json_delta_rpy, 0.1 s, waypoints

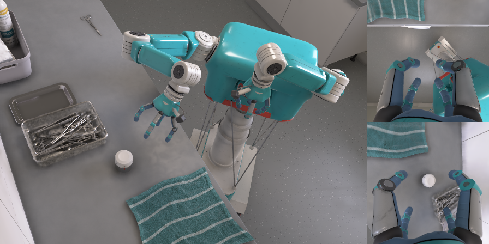R 547 -314 1091, 50 -27 -82, -19 -96 20, 105, tips 0 -59 124, 59 0 124, 0 59 123, -59 0 123. L 417 -40 1175, 0 0 -100, 0 -100 0, 46, tips 0 30 123, 30 0 123, 0 -30 123, -30 0 123. Camera 1190 -159 2030, -60 -6 -80, -27 95 13

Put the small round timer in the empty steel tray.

{"right": {"position": {"x": 3.8, "y": -4.7, "z": -5.1}, "rotation": {"roll": 2.1, "pitch": 1.1, "yaw": -3.1}, "grip": 0.76, "thumb": {"thumb_x": 0.0, "thumb_y": 2.3, "thumb_z": 0.0}, "index": {"index_x": -3.5, "index_y": 0.0, "index_z": 0.0}, "middle": {"middle_x": 0.0, "middle_y": -4.4, "middle_z": 0.5}, "ring": {"ring_x": 4.4, "ring_y": 0.0, "ring_z": 0.5}}, "left": {"position": {"x": -0.6, "y": 0.5, "z": 0.2}, "rotation": {"roll": 0.0, "pitch": 0.2, "yaw": 0.0}, "grip": 0.37, "thumb": {"thumb_x": 0.0, "thumb_y": -0.2, "thumb_z": 0.0}, "index": {"index_x": 0.3, "index_y": 0.0, "index_z": 0.1}, "middle": {"middle_x": 0.0, "middle_y": -0.3, "middle_z": 0.1}, "ring": {"ring_x": -0.3, "ring_y": 0.0, "ring_z": 0.1}}}
